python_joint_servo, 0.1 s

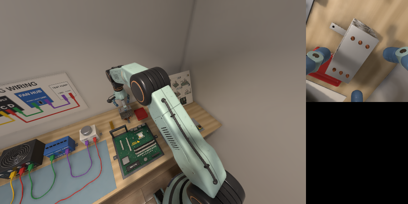R joints -11 43 64 -1 66 12, 609 119 146, 0 0 -100, 100 0 0, 78, tips 0 -47 147, 41 23 147, -40 23 147. Torso joints 292. Base. Camera 43 172 697, 63 -33 -70, -47 -88 0
arm.servo_j([-0.192, 0.748, 1.125, -0.025, 1.153, 0.202])
arm.gripper.move(0.078)
arm.move_thumb(0.000, -0.047, 0.147)
arm.move_index(0.041, 0.023, 0.147)
arm.move_middle(-0.040, 0.023, 0.147)
torso.move(0.292)
base.move(0.000, 0.000, 0.000)

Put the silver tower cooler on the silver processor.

arm.servo_j([-0.192, 0.762, 1.139, -0.026, 1.125, 0.207])
arm.move_middle(-0.041, 0.023, 0.147)
